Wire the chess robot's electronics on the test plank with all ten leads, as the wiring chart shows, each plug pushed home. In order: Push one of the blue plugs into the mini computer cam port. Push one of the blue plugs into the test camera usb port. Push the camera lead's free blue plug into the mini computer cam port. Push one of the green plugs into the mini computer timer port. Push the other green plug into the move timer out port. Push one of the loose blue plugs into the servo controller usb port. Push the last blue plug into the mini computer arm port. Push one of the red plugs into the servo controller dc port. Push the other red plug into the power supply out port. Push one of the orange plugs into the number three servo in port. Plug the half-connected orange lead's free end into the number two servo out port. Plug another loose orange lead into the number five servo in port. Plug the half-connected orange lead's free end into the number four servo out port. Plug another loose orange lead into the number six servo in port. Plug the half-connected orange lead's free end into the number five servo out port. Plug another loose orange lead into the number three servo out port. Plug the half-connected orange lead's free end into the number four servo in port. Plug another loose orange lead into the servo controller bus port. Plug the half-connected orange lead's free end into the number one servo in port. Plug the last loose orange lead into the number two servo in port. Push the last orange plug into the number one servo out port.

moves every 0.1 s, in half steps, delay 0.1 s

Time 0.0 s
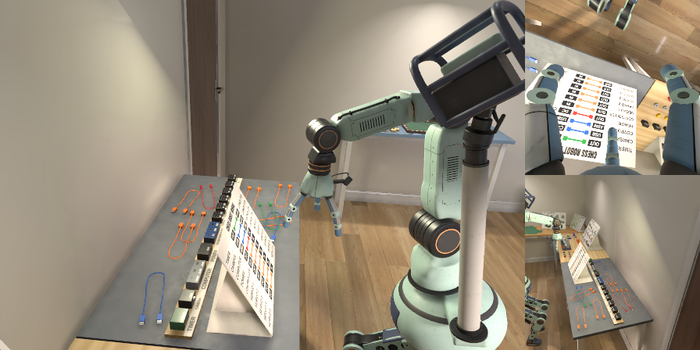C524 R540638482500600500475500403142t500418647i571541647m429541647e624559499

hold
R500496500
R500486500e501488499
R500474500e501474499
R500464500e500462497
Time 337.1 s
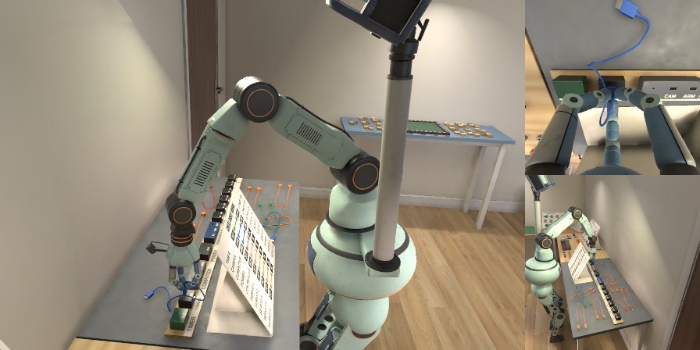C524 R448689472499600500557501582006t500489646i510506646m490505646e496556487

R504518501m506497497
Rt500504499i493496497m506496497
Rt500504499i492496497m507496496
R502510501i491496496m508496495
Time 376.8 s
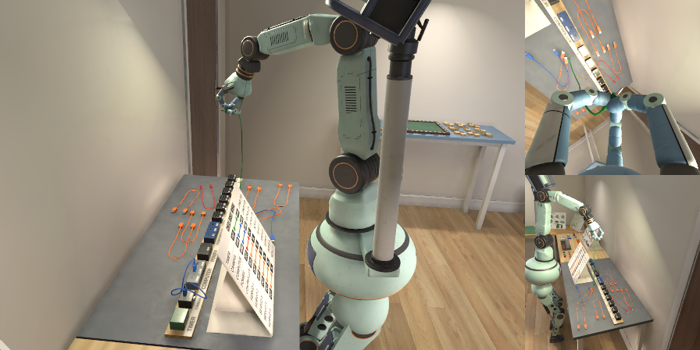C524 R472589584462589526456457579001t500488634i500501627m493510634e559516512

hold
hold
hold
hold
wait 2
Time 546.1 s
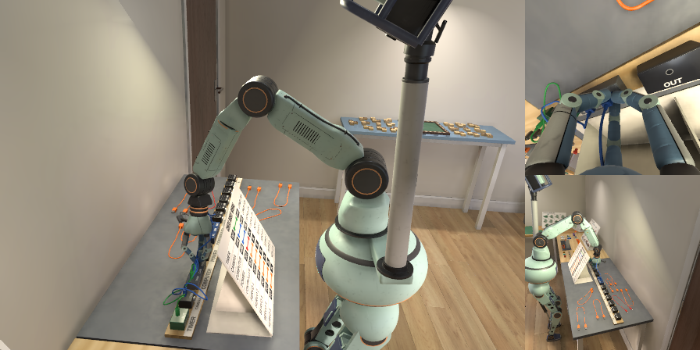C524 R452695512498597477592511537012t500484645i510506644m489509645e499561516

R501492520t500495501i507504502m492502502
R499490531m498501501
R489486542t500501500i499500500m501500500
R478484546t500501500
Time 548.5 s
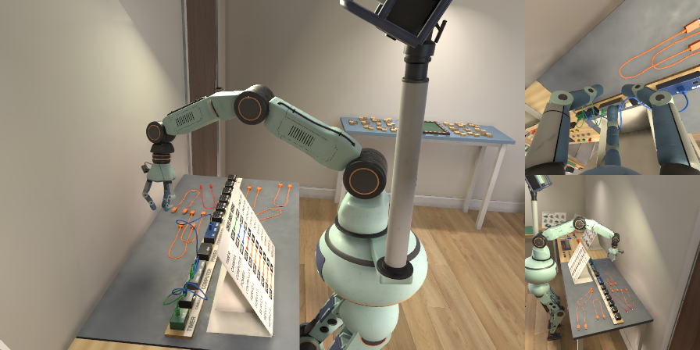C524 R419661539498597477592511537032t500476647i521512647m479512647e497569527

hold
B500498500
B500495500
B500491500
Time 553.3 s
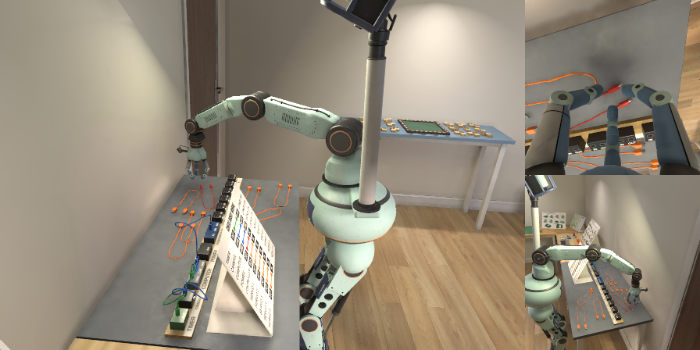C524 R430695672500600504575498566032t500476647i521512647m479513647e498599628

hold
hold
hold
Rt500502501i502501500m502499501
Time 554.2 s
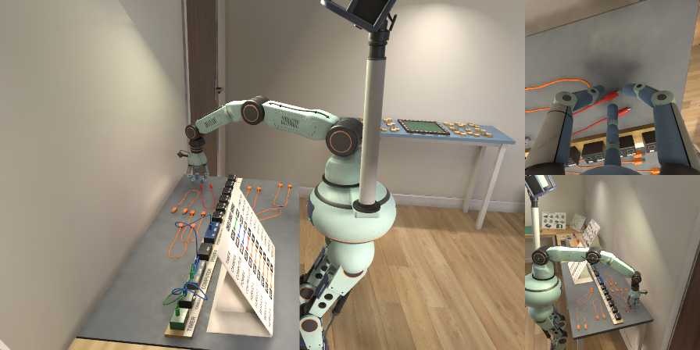C524 R429697672499600505575498566030t500480648i523513647m481511648e498600628

Rt500504499i502501500m503498499
Ri503502500m503498499
Ri503502501m503498499
Ri503502500m503498499
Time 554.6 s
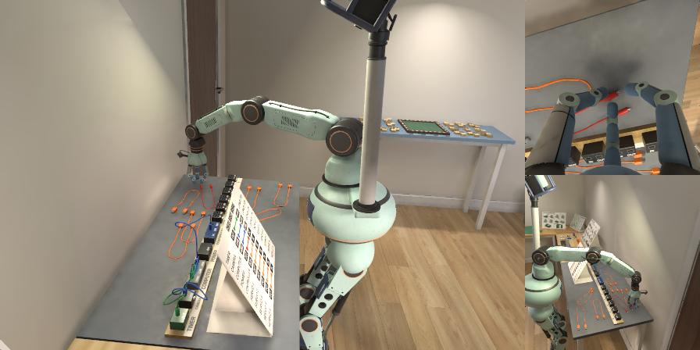C524 R429697672499600505575498566026t500484647i526515646m484509647e498600628

Ri503502500
Ri503502500
R503502497i503502500
R515508486502498500500
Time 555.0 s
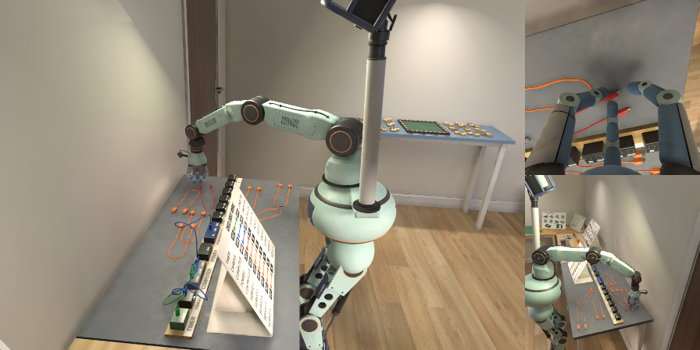C524 R430698672499600505575497566028t500484647i529517646m486508646e498600628

R527514475504498501500i502501500
R526520478
R514522489
R503520497
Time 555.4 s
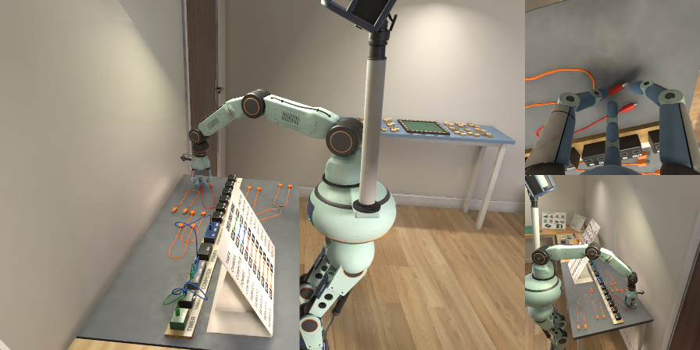C524 R434702668498600507575497566029t500484647i531518646m486508646e498593626

R502516500
R500510500
R500508500
hold
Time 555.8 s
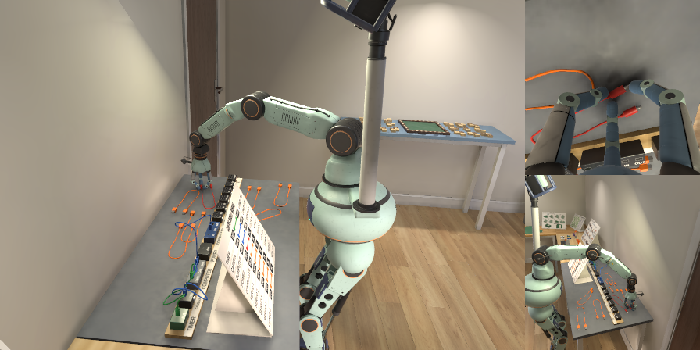C524 R434704668498600507575497566029t500484647i531518646m486508646e498595626

hold
hold
Ri499499500
Rt500501500
R500502500
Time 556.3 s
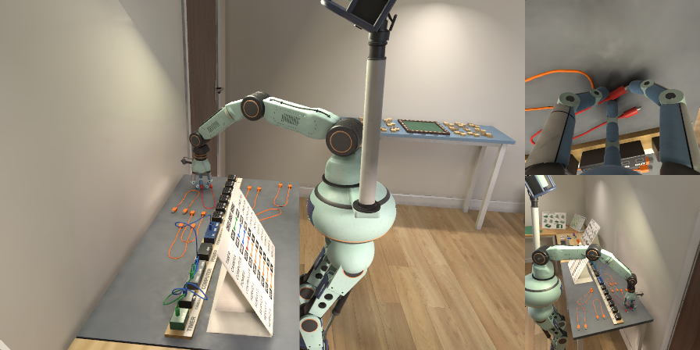C524 R434704668498600507575497566029t500484647i531518646m486508646e498595626

R500504500
hold
Rt500500501
Ri500500501m501500501
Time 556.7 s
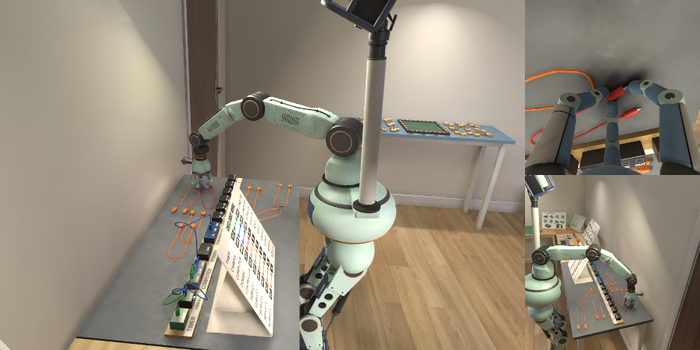C524 R434704668498600507575497566028t500485646i531518646m486508646e498595626

Rt500499501
R500500500t500498500
R500492500t500497500m500500499
R500488498t500497500i500500499m499501500
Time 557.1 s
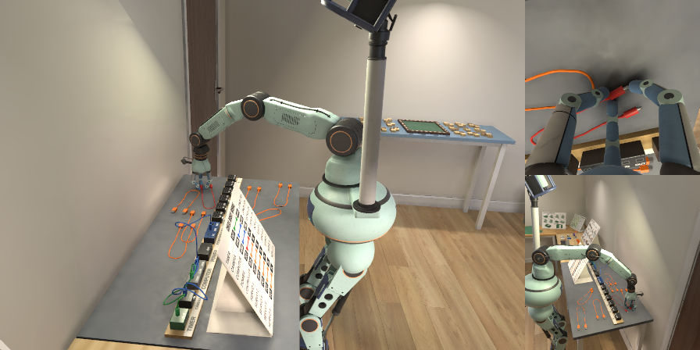C524 R434704668498600507575497566028t500484647i531518647m487507647e498595626

R501490494t500499500m499501499
R500498492t500501500
R499504496t500502500
R500508500
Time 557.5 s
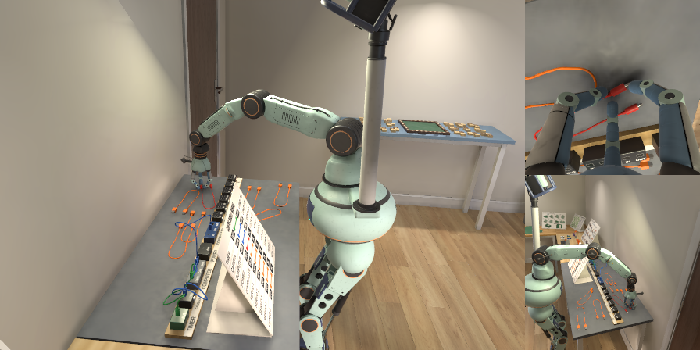C524 R434703666498600507575497566029t500483647i531518646m486508646e498594626

R500508500m500500501
R500506500
hold
Ri499500501
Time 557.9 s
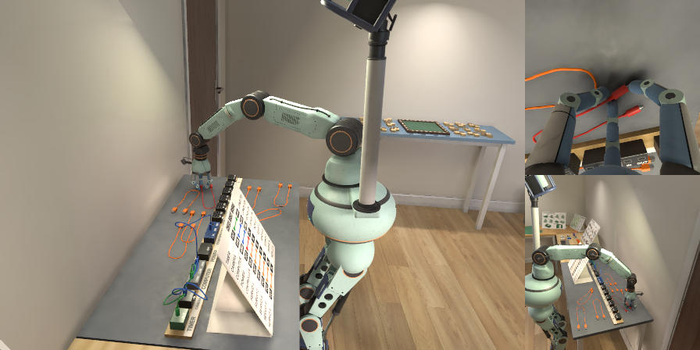C524 R434704666499600507575497566029t500485647i531518646m486508647e498594626

hold
hold
Ri498499500
Ri499499499
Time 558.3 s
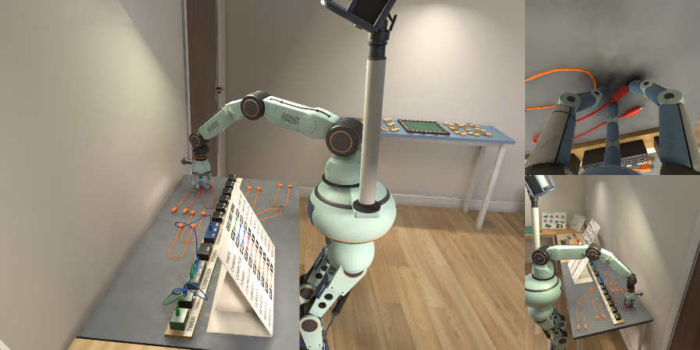C524 R434704667498600507575497566029t500485647i531518647m486508647e498594626

Ri500499499
Ri501499499
Ri502500500
Ri502501500
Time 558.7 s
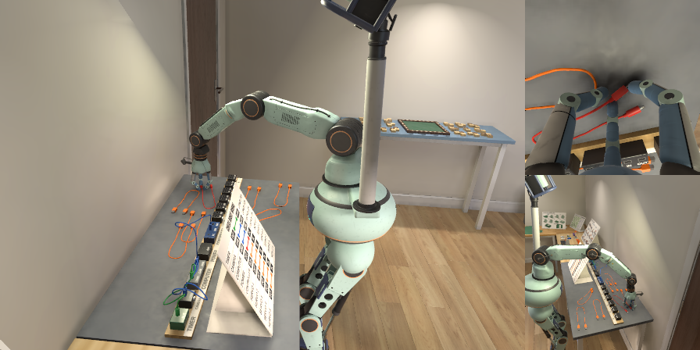C524 R434704666498600507575497566028t500485647i531517646m486508647e498594626

Ri502501500
hold
Ri499500501
Ri499500500
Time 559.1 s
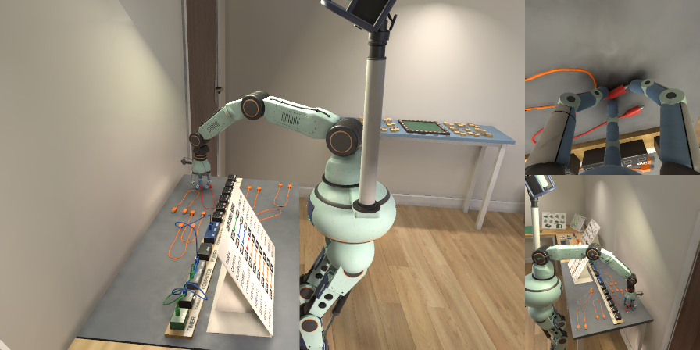C524 R434704666498600507575497566030t500485647i533518646m486508647e498594626

Rt500500499
Ri499500500
hold
Rm501499499
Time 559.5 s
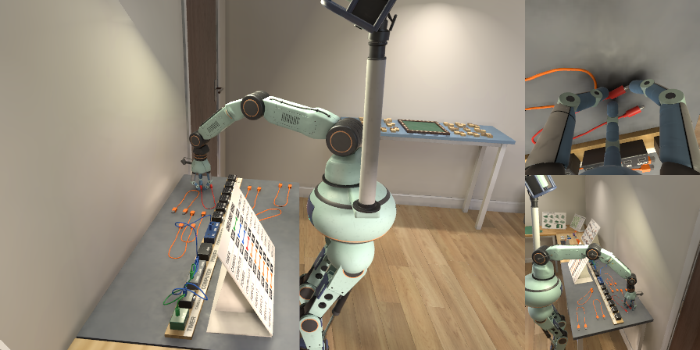C524 R434704666498600507575497566029t500485646i532518647m486508647e498595626

Rt500500501
Rt500502501m502498500
Rt500503500
Rt500503500m502499500
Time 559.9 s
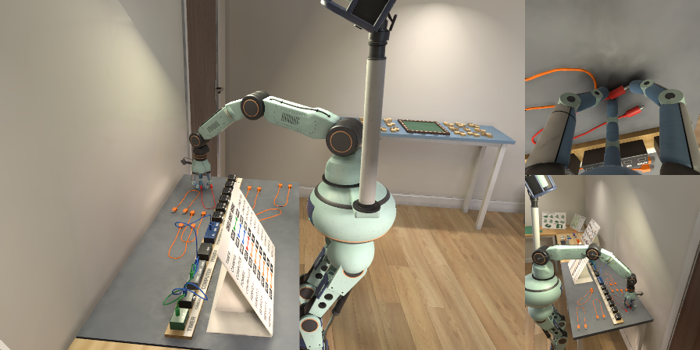C524 R434704666498600507575497566027t500486647i531518647m488507647e498595626

Rt500503500m502499500
Rt500503500m502499500
Rt500503500i499499499m502499500
Rt500503500i498499499m502499500
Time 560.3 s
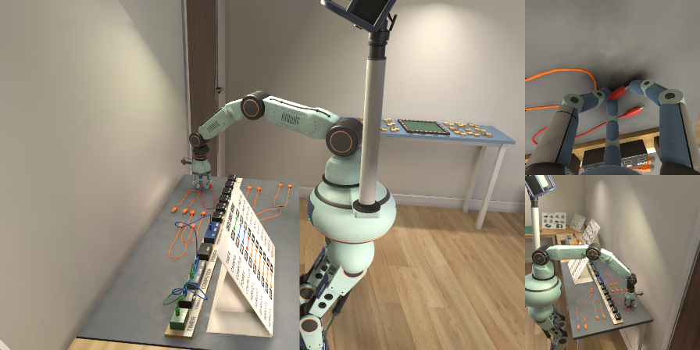C524 R434704666498600507575497566024t500489647i532518647m489506647e498594626

Rt500504500i498498499m502499500
Rt500504499i498498500
R500502500t500504498i498498500m503498499
Rt500502498
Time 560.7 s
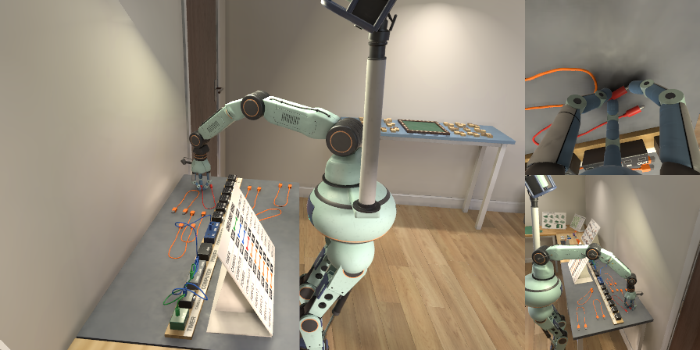C524 R434704666498600507575497566022t500491647i531518646m490507648e498594626

Rt500500499i499499501m504496498
hold
hold
R500500500504500501500i500500499m501499499
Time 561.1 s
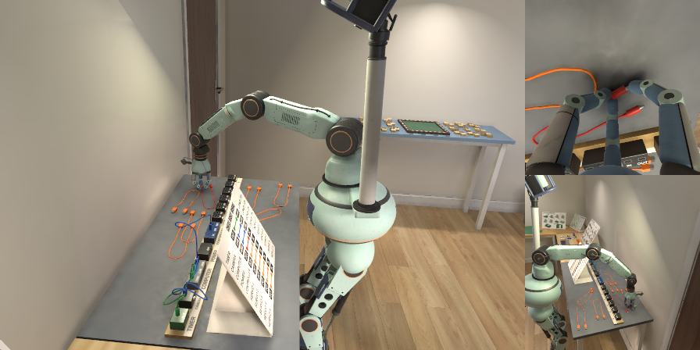C524 R434704666498600507575496566022t500489647i531518647m491505647e498594626

R500496500509500502500t500502499i501501499m501500499
R500492500513500501500t500503499
R500490500513500501500
R500490500513500503500t500501500i499500500
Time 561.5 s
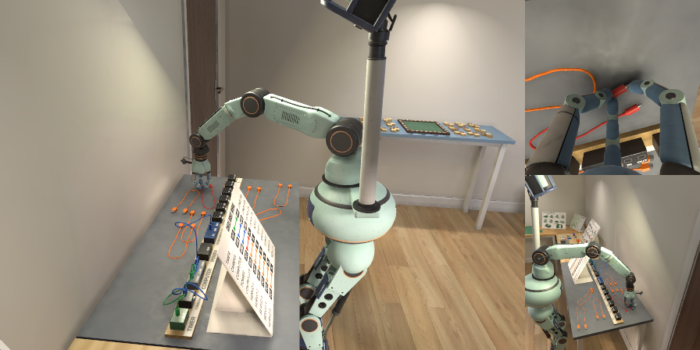C524 R434703667497599515575492566020t500492646i532518646m492505646e497590623

R500492500513500503500t500499500i499500500
hold
hold
hold
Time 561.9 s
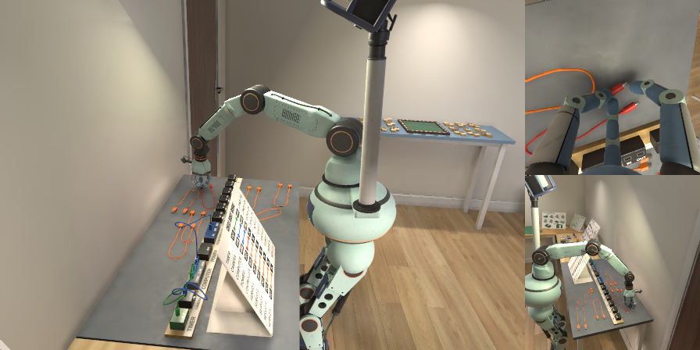C524 R434702667496598521575489565021t500491646i531518646m492505646e497588622

hold
Ri497498500
hold
Ri497498500
Ri497498500
